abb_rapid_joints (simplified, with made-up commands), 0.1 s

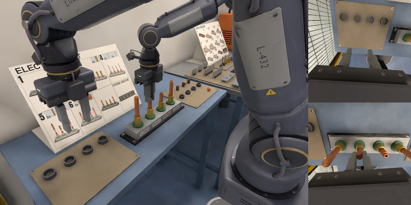R joints -39 56 1 71 -17 67 42, 470 117 117, 0 0 -100, 10 -99 0, 15. L joints 19 18 0 86 -20 71 -13, 448 412 184, 0 0 -100, 0 -100 0, 42. Torso joints 529. Base. Camera 73 574 448, 55 -67 -50, -77 -64 0
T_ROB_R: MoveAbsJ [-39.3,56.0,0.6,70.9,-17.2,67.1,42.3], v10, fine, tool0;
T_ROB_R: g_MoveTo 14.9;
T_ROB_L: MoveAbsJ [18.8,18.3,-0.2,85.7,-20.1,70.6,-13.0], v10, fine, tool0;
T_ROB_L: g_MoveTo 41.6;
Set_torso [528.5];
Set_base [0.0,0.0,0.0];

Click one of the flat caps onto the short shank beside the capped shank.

T_ROB_R: g_MoveTo 27.9;
Set_base [0.0,0.1,0.0];
